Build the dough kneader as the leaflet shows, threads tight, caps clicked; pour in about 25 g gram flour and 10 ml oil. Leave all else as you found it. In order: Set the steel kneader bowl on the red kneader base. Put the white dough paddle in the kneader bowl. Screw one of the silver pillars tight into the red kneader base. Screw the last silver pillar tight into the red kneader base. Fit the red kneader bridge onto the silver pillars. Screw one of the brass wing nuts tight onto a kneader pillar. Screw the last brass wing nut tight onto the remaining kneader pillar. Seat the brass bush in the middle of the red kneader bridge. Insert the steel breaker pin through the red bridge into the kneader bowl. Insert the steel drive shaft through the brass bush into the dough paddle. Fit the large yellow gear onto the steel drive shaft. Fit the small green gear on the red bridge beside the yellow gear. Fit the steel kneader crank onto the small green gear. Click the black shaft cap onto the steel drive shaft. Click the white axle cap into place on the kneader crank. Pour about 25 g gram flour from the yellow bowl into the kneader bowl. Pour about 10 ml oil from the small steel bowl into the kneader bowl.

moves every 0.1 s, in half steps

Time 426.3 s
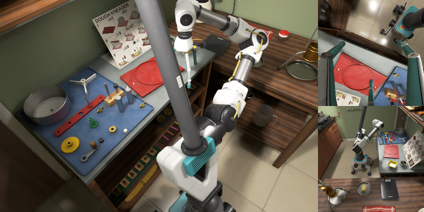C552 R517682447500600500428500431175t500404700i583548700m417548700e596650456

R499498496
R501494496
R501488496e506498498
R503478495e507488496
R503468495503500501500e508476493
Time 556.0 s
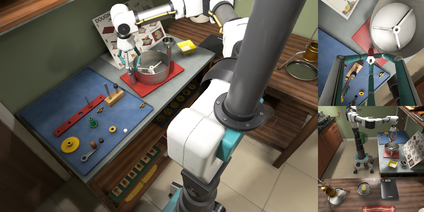C552 R453686458500600499579500439018t500484698i513507699m488508698e544600453

R501496496500642500500i477487490
R501496496502650499500
R501496496502652499500
R501496496500654500500e500504500
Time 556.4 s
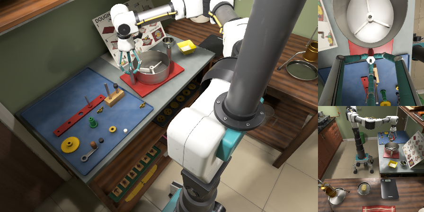C552 R453686458500600500507500400018t500484698i513507699m487508698e544600453

R501496497500654500500t500520493i473485488m524485489
R501496497500654500500t500522492i470483486m528484487
R501496496500654500500t500525490i467482483m531482484e500502500
R501496496500654500500t500517494i476486489m523487490
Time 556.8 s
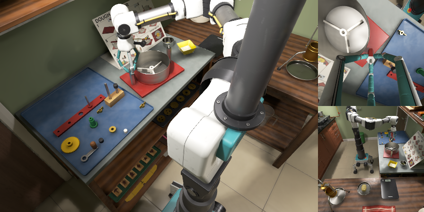C552 R453686458500600500435500424017t500485698i512508699m487508698e545601453

R501496496500654500500t500519493i474485488m525485488
R501496496499654498500t500518494i476486489m523486489e502506499
R501496496499654498500t500521493i472484487m527484487
R501496496500652500500t500523492i469482485m530482485
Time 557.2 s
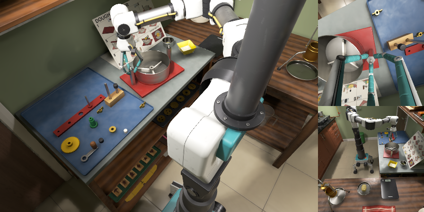C552 R453686458500600500400500501017t500485698i512508699m487508698e544602453

R501496496500652500500t500524491i468481484m532481484e500502500
R503496495500652500500
R501496496500654500500i468480483
R501496496500654500500e500504500
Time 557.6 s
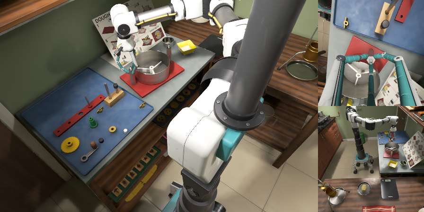C552 R453686458500600500446500584017t500485698i513508699m488508698e544602453

R501496496500654500500
R501496496500654500500
R501496496500654500500e500504500
R501496496500654500500
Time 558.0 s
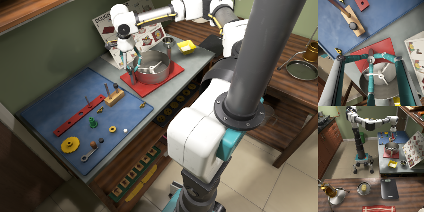C552 R453687458500600500530500595017t500485698i513508699m488508698e545603453

R501496496500654500500
R501496496500628500500
R501496496500580500500
Ri467482483
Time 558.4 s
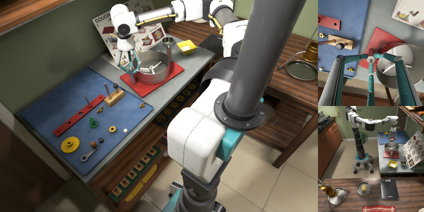C552 R453687458500600500583500556017t500485698i513508699m488508698e545604453

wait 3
Rt500515495i477487490m521487491
Rt500505498i492496497m507496497
Rt500499500i501500500m499500500
Rt500499500i501500500m499500500
Rt500499500i501500500m499501500
Rt500498500i501501500m498501500
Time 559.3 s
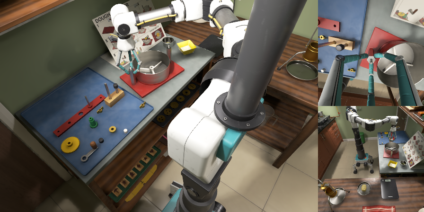C552 R453686458500600500583500555023t500482698i516509699m486510699e545604453

Rt500495500i504502500m495502500
Rt500495501i505503500
Rm496502500
Rm498501501
Rt500499500
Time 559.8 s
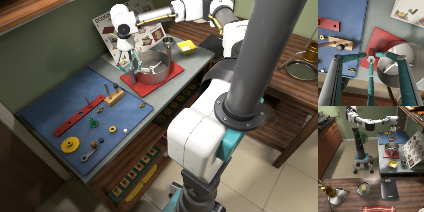C552 R453686458500600500583500555035t500477699i521512699m480512700e545604453

Rm499500500
R501498497500494500500
R501498496500452500500e504492501
R501496496500406500500
R499496496501368502500
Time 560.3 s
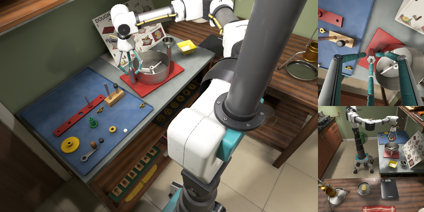C552 R453687458500600499576500565035t500476699i521512699m479512699e545603453

R499496498501352502500
R501498497500348500500e500498500
R501498497500346500500
R501496497500348500500e498488501
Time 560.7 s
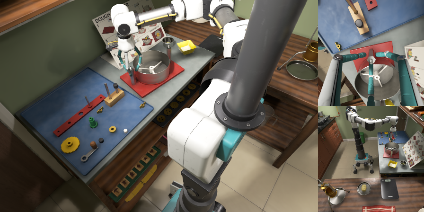C552 R453686458500600500492500600035t500476699i521512699m479512699e545603453

R501498496500348500500
R501496497501348502500
R499498496501346502500
R499498498501346502500e498494501
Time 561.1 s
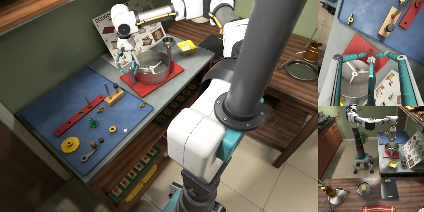C552 R453686458500600499418500558035t500476699i521512699m479512699e545602453

R499498498502346499500
R499496498502348499500
R501496496500348500500
R501496496500348500500e500500500
